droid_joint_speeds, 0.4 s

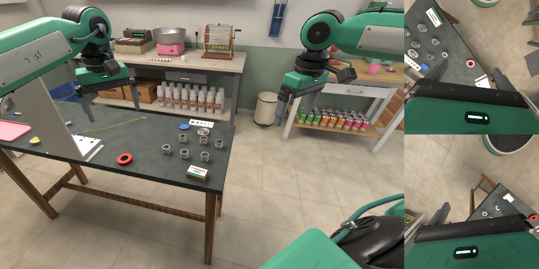R joints 19 115 -8 118 117 -90 22, 388 -494 1114, 0 0 -100, 0 100 0, 110. L joints 104 2 -84 62 -80 102 -118, 647 -72 1122, 0 0 -100, 0 100 0, 110. Torso joints 592. Camera 129 -47 1396, 68 -40 -61, -51 -86 0

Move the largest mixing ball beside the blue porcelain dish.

[0.12, -0.09, -0.22, 0.08, -0.15, 0.05, -0.20, 0.36, -0.03, -0.02, 0.01, 0.03, -0.05, -0.14, 0.02, 0.44, 0.000]
